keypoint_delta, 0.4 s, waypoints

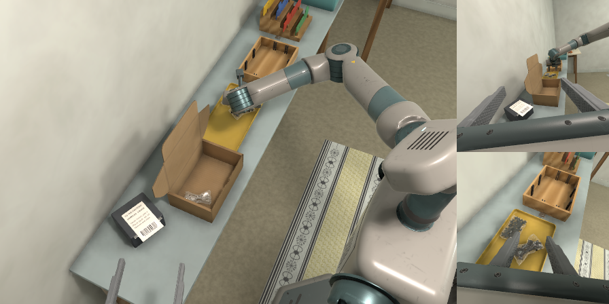R 59 1159 1065, 10 72 69, 99 -1 -14, 60. L -179 950 348, 7 10 99, 100 3 -7, 128. Camera 1242, 0 82 58, 100 0 0

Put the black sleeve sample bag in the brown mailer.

R530500506436501468446500528 L500500501
